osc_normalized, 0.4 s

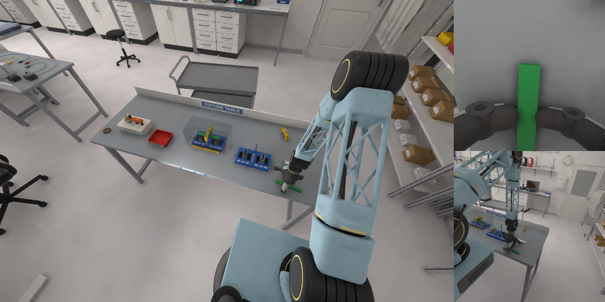R 545 28 2, 0 0 -100, 99 -13 0, 15, tips 0 -22 157, 30 122 159, 0 16 159, -30 122 159. Base. Camera 10 226 963, 56 18 -81, 31 -95 0

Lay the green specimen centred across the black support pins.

[0.000, 0.002, 0.120, 0.000, 0.000, 0.000, 1.00, 0.000, 0.040, -0.019, 0.000, -0.044, 0.034, 0.000, -0.051, -0.028, 0.000, -0.045, 0.035, 0.000, 0.000, 0.000]
